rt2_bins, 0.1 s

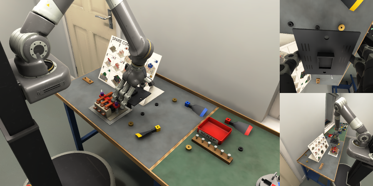R 403 -186 154, -3 24 -97, -99 -12 0, 119, tips 0 -75 176, 30 95 176, 0 68 178, -30 97 175. Base. Camera -154 -890 831, 52 60 -60, 75 -66 -1

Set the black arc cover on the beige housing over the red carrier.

0 119 145 128 128 129 125 81 128 128 128 128 128 128 128 128 128 128 128 128 128 128 128
